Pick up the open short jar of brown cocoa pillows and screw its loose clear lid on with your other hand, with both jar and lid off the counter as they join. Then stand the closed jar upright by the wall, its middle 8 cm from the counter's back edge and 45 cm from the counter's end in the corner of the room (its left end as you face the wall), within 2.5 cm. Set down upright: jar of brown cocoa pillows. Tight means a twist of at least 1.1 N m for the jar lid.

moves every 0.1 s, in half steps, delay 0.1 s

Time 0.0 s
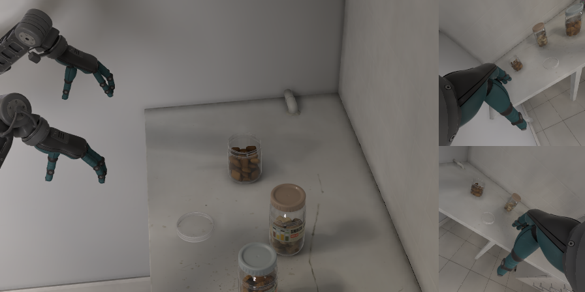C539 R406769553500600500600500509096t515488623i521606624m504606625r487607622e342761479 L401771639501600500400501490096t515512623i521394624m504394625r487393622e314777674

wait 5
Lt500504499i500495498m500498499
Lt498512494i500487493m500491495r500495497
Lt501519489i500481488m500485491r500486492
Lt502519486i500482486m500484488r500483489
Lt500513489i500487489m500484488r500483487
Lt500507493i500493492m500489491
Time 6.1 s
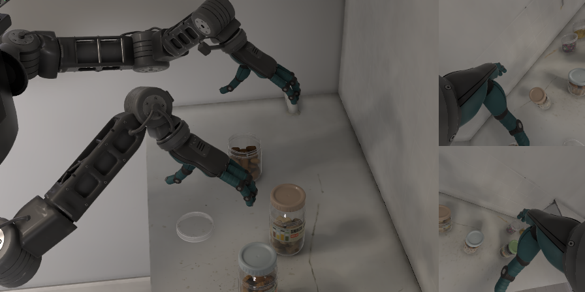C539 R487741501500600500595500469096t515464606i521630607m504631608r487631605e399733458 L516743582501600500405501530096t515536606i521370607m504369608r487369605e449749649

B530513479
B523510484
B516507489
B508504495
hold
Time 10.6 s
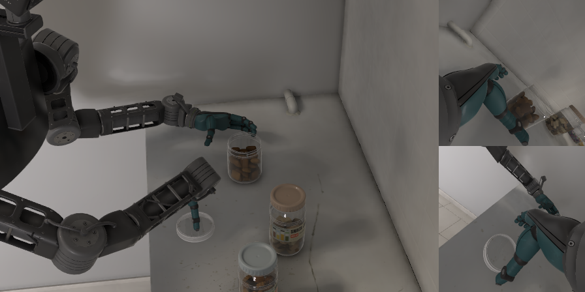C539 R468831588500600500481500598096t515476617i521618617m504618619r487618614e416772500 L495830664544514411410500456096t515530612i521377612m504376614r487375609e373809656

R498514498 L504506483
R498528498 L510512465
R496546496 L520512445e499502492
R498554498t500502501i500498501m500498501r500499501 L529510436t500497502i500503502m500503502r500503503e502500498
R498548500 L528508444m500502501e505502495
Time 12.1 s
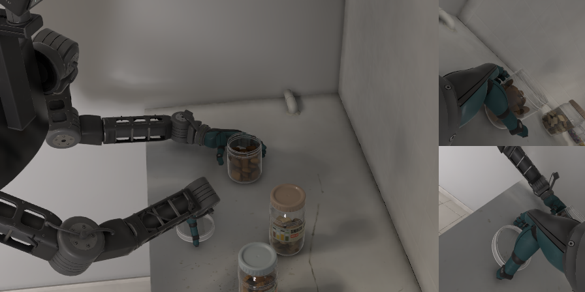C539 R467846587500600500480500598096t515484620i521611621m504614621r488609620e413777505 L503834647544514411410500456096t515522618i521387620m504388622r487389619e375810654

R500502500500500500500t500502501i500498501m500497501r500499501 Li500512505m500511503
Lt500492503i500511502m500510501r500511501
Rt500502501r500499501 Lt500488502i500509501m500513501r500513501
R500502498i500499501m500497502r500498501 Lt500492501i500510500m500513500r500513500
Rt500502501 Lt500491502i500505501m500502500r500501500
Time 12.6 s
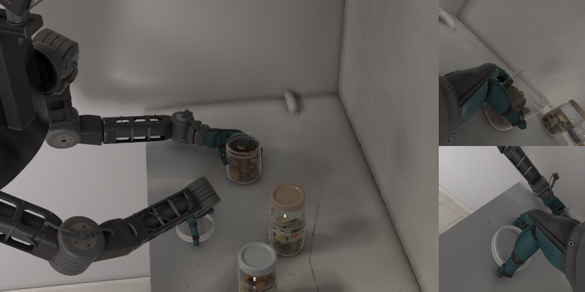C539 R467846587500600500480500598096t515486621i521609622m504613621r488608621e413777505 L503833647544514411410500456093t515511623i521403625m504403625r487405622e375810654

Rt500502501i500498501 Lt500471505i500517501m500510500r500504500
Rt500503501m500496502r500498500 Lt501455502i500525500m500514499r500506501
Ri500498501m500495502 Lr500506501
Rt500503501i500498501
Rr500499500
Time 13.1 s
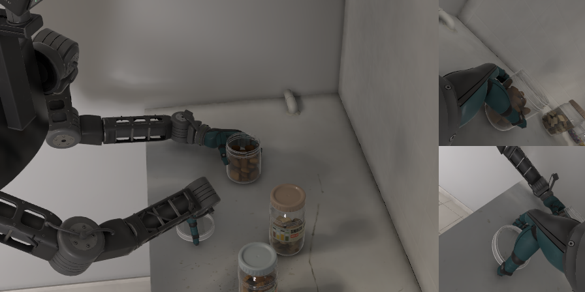C539 R467845588500600501480500598096t515488622i521607623m504612623r488605622e413777504 L503833647544514411410500456091t516509624i521404625m504403625r487405622e375810654

Rt500503501m500495501 Lr501505500
Ri500498500r500499500
hold
hold
Rt500504502i500498502m500493503r500497500
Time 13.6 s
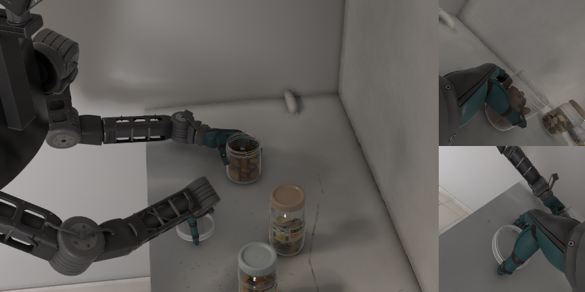C539 R467845587500600500480500598096t515489622i521604623m504611623r488604622e413777504 L503833647544514411410500456091t516509624i521404625m504403625r488405621e375810654

Rt500505502i500497502
hold
hold
R500504496t500509503i500495502m500491501r500496500
R499500494t500510503m500492501
R500498496
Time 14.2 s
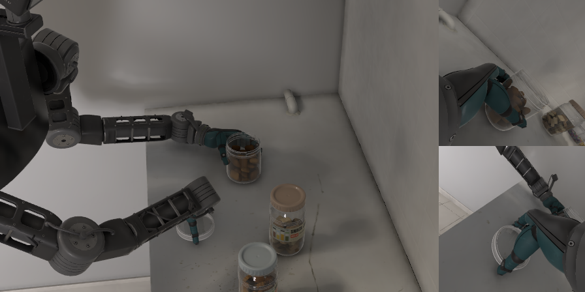C539 R467845588500600501480499598096t515490623i521603625m504606625r488600621e413777504 L503833647544514411410500456091t516509624i521404625m504403625r488405621e375810654

R500498498t500508502m500499500
hold
hold
hold
R500488500
R500476498500498500500
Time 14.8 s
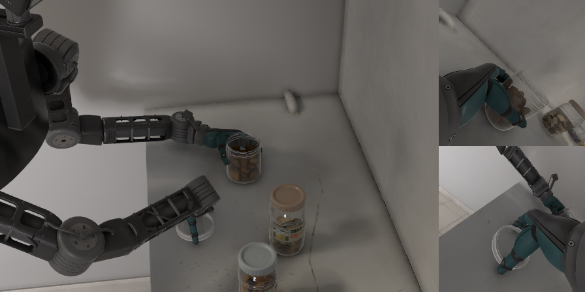C539 R467844587500600500480500598096t515490624i521603625m504604625r488600621e413777504 L503833647544514411410500456091t516509624i521404625m504403625r488405621e375810654

R500466498500488500500
R498460498500476500500
R500448498500464500500
R500436498500454500500 L500498498
R500430496500448500500e528448535 L495484491
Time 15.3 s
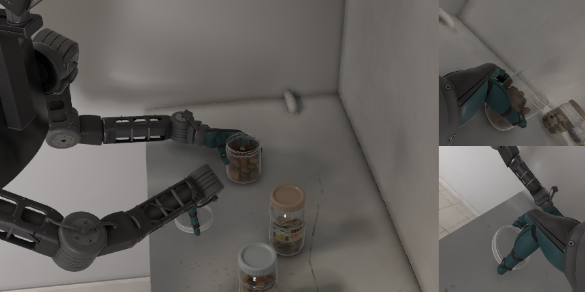C539 R467833586500600500461500592096t515490624i521603625m504604625r488600621e416771506 L503833647544514411410500456091t516509624i521404625m504403625r488405621e375810654

R500428496500446500500e531436539 L490468481
R502426496498446500500e523436546 L482456466500504500500
R500426496498444500500e516444552 L474450451498508500500
R497426494498444500500e512448553 L466460433498510500500
R497426488498444500500e510444547 L458478420500512500500e460480517
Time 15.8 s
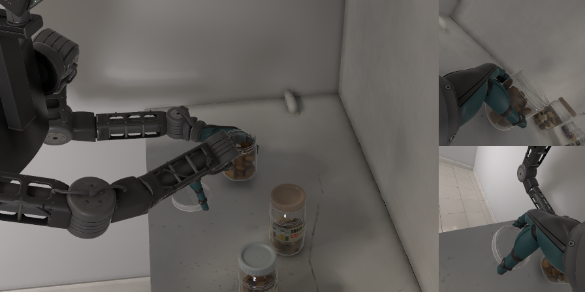C539 R467814585500600500421500561096t515490624i521603625m504604625r488600621e422755518 L498824638541514410409500459091t516509624i521403625m504403625r488405621e367808657

R496430480498446500500e508442535 L455492411500512500500e461480515
R493436473500446500500e508444517 L455496411500512498500e466486502
R489454455498444500500e507460493 L455498409498512498500e473486507
R485474441498446500500e507476473 L453500409498512500500e475486511
R483494442498450502500e504490465 L454500413500512500500
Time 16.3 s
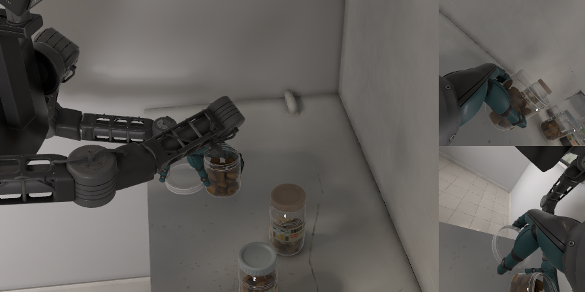C539 R464797577501600500401501514096t515490624i521603625m504604625r488600621e424743519 L486822613531514406405500469091t516509624i521403625m504403625r488405621e358803660

R484506446500456502500 L455500411500512500500
R487510455500466500500 L455500411500512500500
R492510467498476500500 L455500411500512500500
R494506481498484500500 L455498411500512500500e497496506
R497504488500490500500 L456498413500512500500e502496514
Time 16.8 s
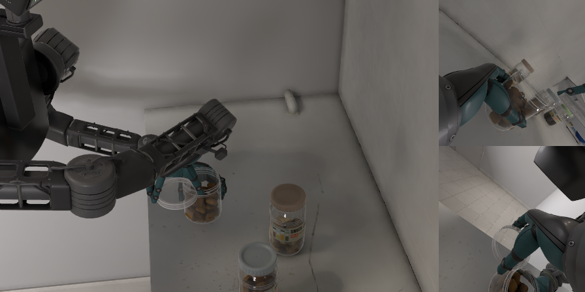C539 R461799566500600500402500481096t515490624i521603625m504604625r488600621e425743511 L473822589521514403402500479091t516509624i521403625m504403625r488405621e354802658

L459498422500512500500
R500500498 L464500432500510500500
L473500445500508500500
L479498460500506500500
L487498473500504500500
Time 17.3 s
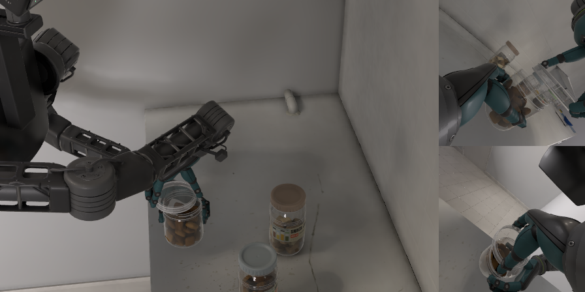C539 R460799564500600500402500478096t515490624i521603625m504604625r488600621e425743510 L463822571512514402401500488091t516509624i521403625m504403625r488405621e355803658

L492500485
L497500492500502500500
L500500498
hold
hold
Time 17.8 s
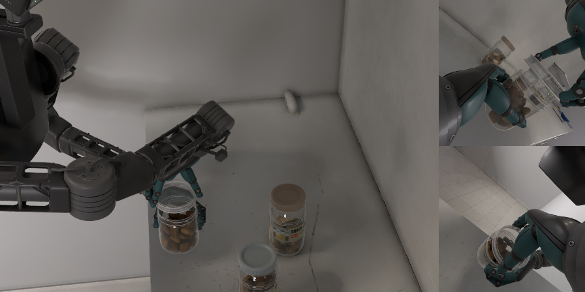C539 R461799565500600500402500478096t515490624i521603625m504604625r488600621e425743510 L461822568511514402401500489091t516509624i521403625m504403625r488405621e355803658

Rt500510503i499494502r500497501
R502504498t500512503i499493502
R502508496
R501510494t500512503
R501510494r501498500
R501510494
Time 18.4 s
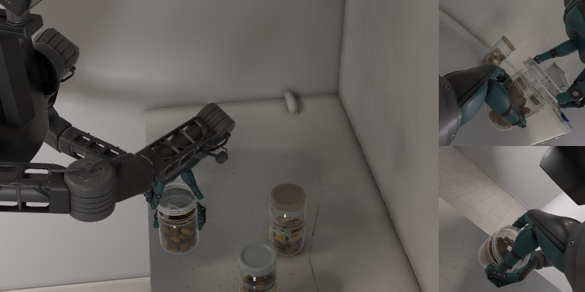C539 R461801564500600500402500478096t515490624i520603625m504604625r487599622e424744510 L461822568511514402401500489091t516509624i521403625m504403625r488405621e355803658

R501510494
R502510496
R502512498
R500512498
R500510500
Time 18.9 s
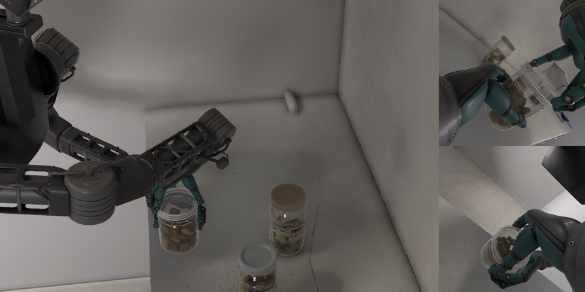C539 R461804562500600500402500478096t515490624i520603625m504604625r488599621e424746510 L461822568511514402401500489091t516509624i521403625m504403625r488405621e355803658

R500510500
R500510500t499511503r500497501
R500512500
R500512500
R500512502
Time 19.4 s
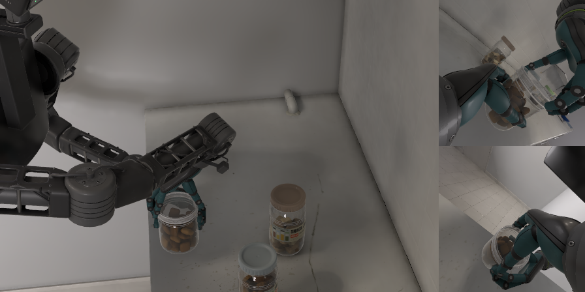C539 R461806562500600500402500478096t515490624i520603625m504604625r488599622e424747510 L461822568511514402401500489091t515509624i521403625m503403625r487404621e355803658

R500498500 L500498500
hold
hold
hold
hold
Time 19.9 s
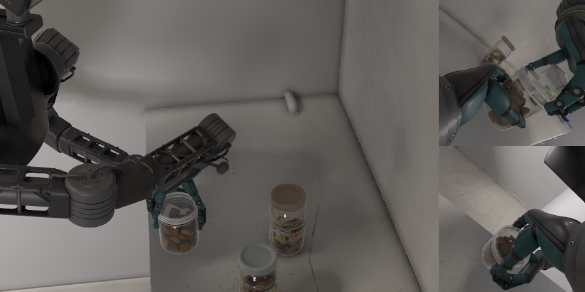C539 R461806562500600500402500478096t515490624i520603625m504604625r488599622e424747510 L461822568511514402401500489091t515509624i521403625m503403625r488404621e355803657

hold
hold
R498502502500514500500t499514503i500492502r500498500
R498502500500532500500t499518503i500490502m500497500
R498502498500552500500r500497501
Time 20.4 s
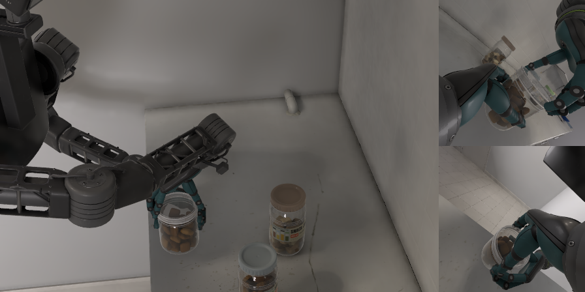C539 R461806563500600500401500485096t514491624i521603625m504604625r488600622e424748508 L461822568510514402401500489091t514509624i521403625m504403625r488404621e355803657

R496502498500568500500i499490502r500496501e494514444
R494502501500582500500t501516503
R496500500500590500500
R496502500500594500500e478518412
R496502502500594500500
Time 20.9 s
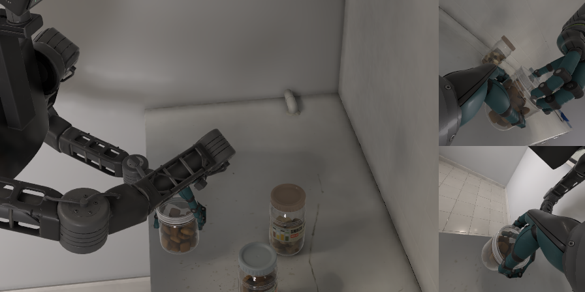C539 R460806563501600499415501552096t514492624i521602625m504604625r488600622e420753489 L461822568510514402401500490091t515509624i521403625m503403625r488404621e355803658

R496500502502594500500
R498500504502594500500e464502418 Lt500458501r500506501
R498502504502594500500t502516503
R500502504502594500500
R498500504502588500500e476476448
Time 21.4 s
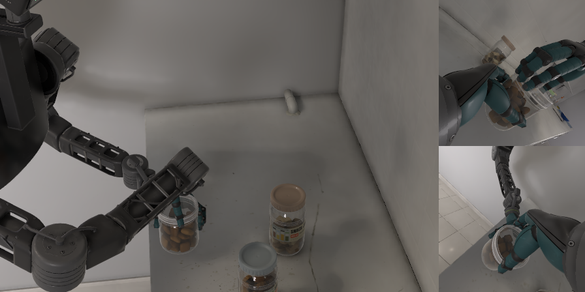C539 R459807564501600498493502600096t515492624i521602625m504604624r488600622e411753469 L461822568510514402401500490091t516509624i521403625m503403625r487404622e356803658

R500500504502580500500
R500500504502576502500e490484479
R500500504500576502500 Lt498458501
R500502504500578502500
R502502504500582500500
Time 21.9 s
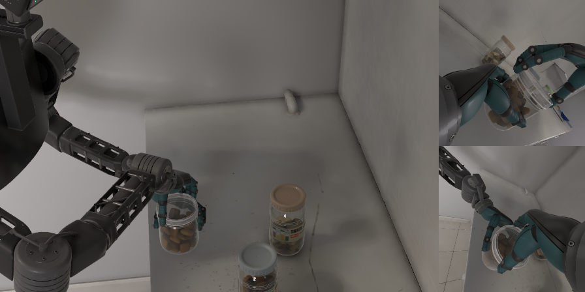C539 R459807565500600498555502584096t516492624i521602625m504604624r488600622e409748464 L461822568510514402401500490091t515509624i521403625m503403625r487404622e356803658

R502500504500588500500
R504500504500592500500t500516503i499490503r501496501
R506500503498594500500
R506500503498594500500t499516503i499489503
R506500501498594500500i499488503r500497501e529522575
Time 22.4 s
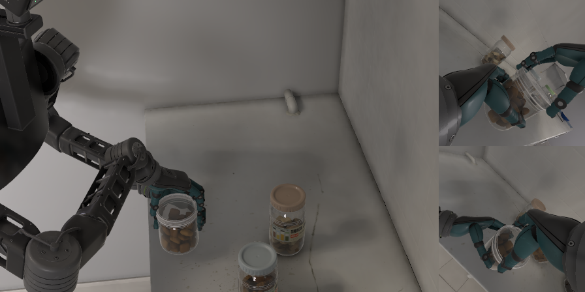C539 R460807566499600499599501517096t515492624i521603625m504604625r488600622e414756475 L461822568510514402401500490091t514509624i521403625m504403625r487404622e356803658

R506502499498596500500
R506502497498596500500
R504502498498594500500e520516586
R504502498498592502500e523488580 Lt502457501r501505500
R504500498498586500500e528450569
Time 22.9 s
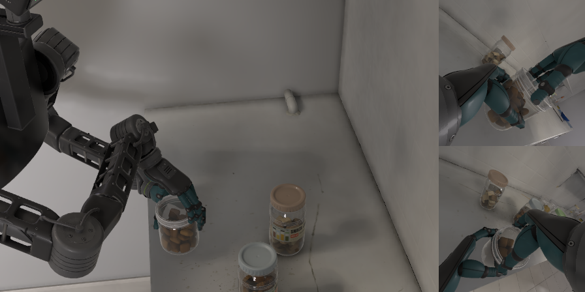C539 R461807565500600500577500436096t515491624i521603625m504604625r488600623e420760496 L461822568510514402401500490091t512509623i521404625m504403625r487404622e355803658

R504500496498578500500e527428557
R502500496498564500500t501516503r501498500e519434546 Lt504457501r500506501
R502500496500552500500e510458533
R500500498500538500500e505474522 Lt505457501i499525500
R500500498500524500500t501512503i499492502m500498500
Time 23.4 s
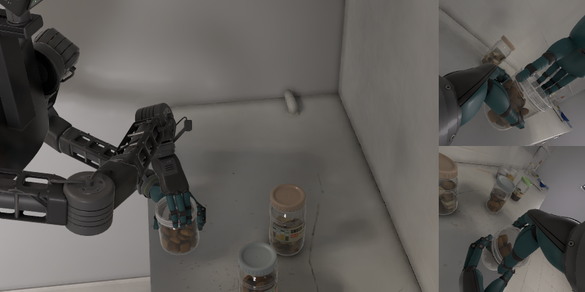C539 R462807565500600500526500404096t515491624i521603625m504604625r488600622e424746507 L461822568510514402401500490091t513509623i521404625m504403625r488404621e355803657

R500500498500512500500t500504501i500497501m500499500r500499500e501494506
Rt499499500i500501500m500501500r500501500
Rt499498499i500503499m500504500r500503500 Lt505457501
Rt499496499i500507497m500506499r500505499
Rt499488493i499517489m500514493r500515494
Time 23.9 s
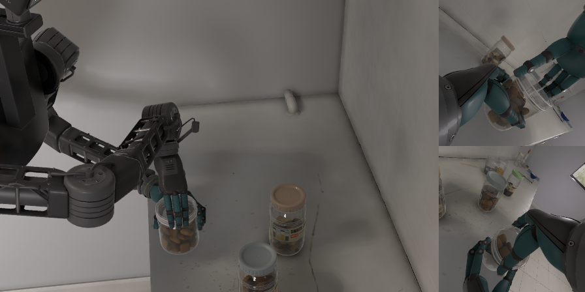C539 R462807564500600500519500402096t516487623i522605625m505606625r488602622e424746508 L461822568510514402401500489091t514509624i521404625m504403625r488404622e355803657

Rt499483490i499517489r500513494
Rt497487491i500512491r499510495
Rt500496497i500502498r499507496
Rt501502501i500498502 Lt500457501i499526500
hold
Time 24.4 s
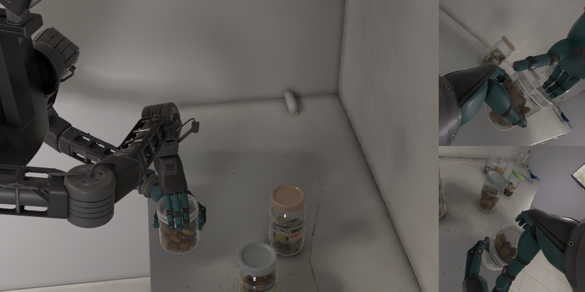C539 R462807564500600500519500402096t514473614i521621615m504619618r488618615e424746508 L461822568511514402401500489091t517509624i521403625m503403625r487405622e355803657

hold
hold
R500500502500494500500 Lt499457501i500526500
R500500502500486502500
R500500502500472502500e498508482
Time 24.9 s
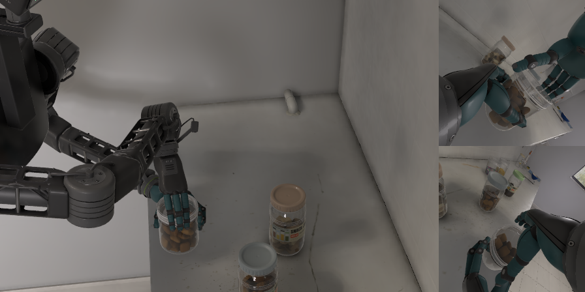C539 R462807565499600500523500403096t515475616i521619616m504619618r487620614e424745507 L461822568511514402401500489091t516509624i520403625m503403625r487404622e355803657

R498500502500458500500e497512472
R496502502500440500500e495514460
R496500504500426500500e490522445
R496500504502416500500e486524433
R494500503502410500500e483510423 Lt499457501
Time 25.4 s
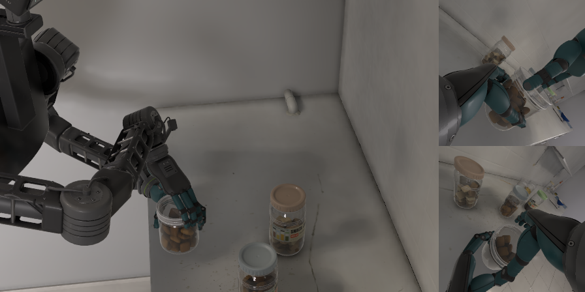C539 R462807565499600499573500432096t515475616i521619616m505619618r487620614e422750495 L461822568511514402401500489091t515509624i521403625m503403625r487404622e355803658

R494500501500408500500
R494498501500410500500
R496500500502420500500e480474432
R496500500502434500500
R498500498502452500500
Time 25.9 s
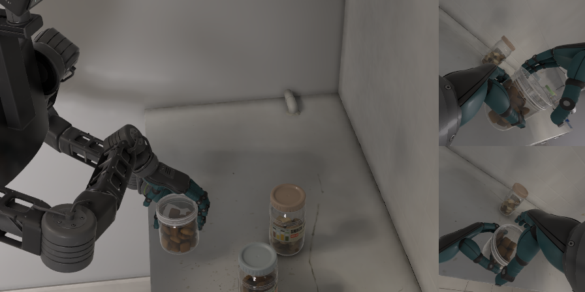C539 R460807566500600499600500501096t515475616i521619616m505619618r487620614e417745477 L461822568511514402401500489091t514509624i521403625m503403625r487404622e355803658

R498500500500470502500
R500500500500486502500
hold
hold
hold
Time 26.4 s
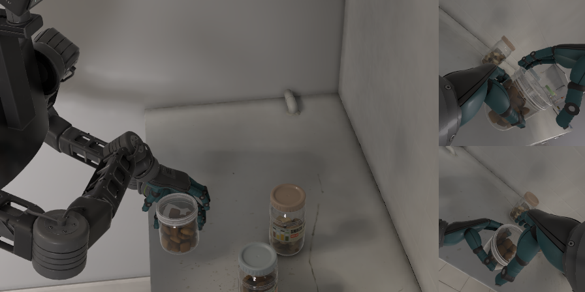C539 R460807566499600499599501516096t515475616i521619616m505619618r487620614e416745474 L461822568511514402401500489091t514509624i521403625m503403625r487404622e355803658

R502502500t500502501i500497501m499499500r500498501
R502506502t500507503i500494503m500498501r500495503
R500506504500500498500t500504502i500495503m500496503
R500504504t500506502i500498501m500499500r500495503
Rt500513504i500493502m500496501r500496502
Rt500503503i500491505m500490506r500490505
